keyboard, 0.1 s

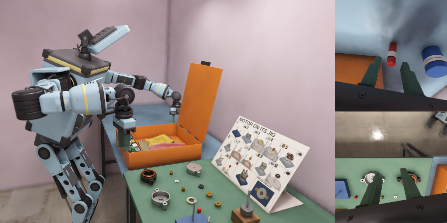R -154 397 850, 0 100 -1, -56 0 83, 36. L 102 571 1644, 8 91 -40, 98 0 20, 38. Base. Camera 642, 1 28 96, 100 -5 0

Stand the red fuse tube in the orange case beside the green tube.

L> f6 s3
